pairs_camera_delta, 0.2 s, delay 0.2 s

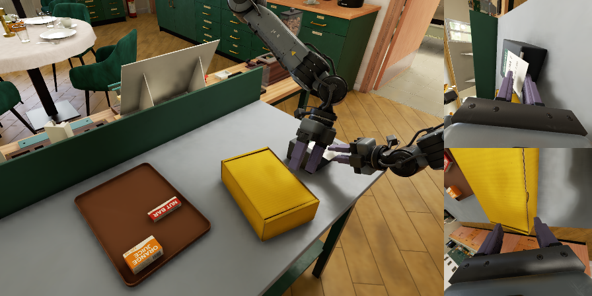R 218 49 735, -31 93 17, 77 14 63, 65. L 351 15 855, -53 -8 85, 28 92 26, 23. Base. Camera 628, 0 -78 -63

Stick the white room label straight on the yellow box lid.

L: position x=+0 y=+0 z=+0 grip=-6 | base forward=+0 left=+0 turn_left=+0.0
